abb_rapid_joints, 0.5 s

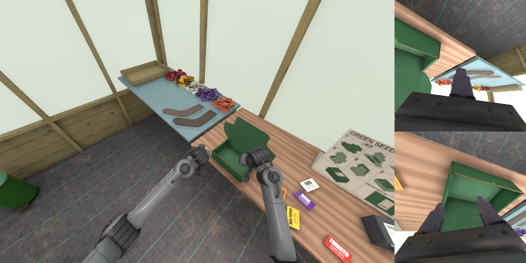R joints 24 4 -3 91 -22 -94 40, 617 -240 143, 37 -10 -92, 27 96 1, 72. L joints 39 4 -43 77 -9 -73 39, 679 12 160, 65 -1 -76, 18 97 14, 0. Torso joints 448. Base. Camera 239 5 801, 68 4 -74, 6 -100 0
T_ROB_R: MoveAbsJ [24.2,3.9,-3.3,91.4,-21.9,-94.2,39.8], vmax, fine, tool0;
T_ROB_R: g_MoveTo 72.2;
T_ROB_L: MoveAbsJ [39.5,4.1,-43.0,76.9,-8.8,-72.6,38.7], vmax, fine, tool0;
T_ROB_L: g_MoveTo 0.0;
Set_torso [448.2];
Set_base [0.0,0.0,0.0];

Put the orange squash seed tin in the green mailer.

T_ROB_R: MoveAbsJ [17.9,4.2,10.7,94.2,-21.8,-96.4,33.9], vmax, fine, tool0;
T_ROB_L: MoveAbsJ [39.5,4.1,-43.1,76.9,-8.8,-72.6,38.7], vmax, fine, tool0;
Set_base [0.1,0.1,0.0];
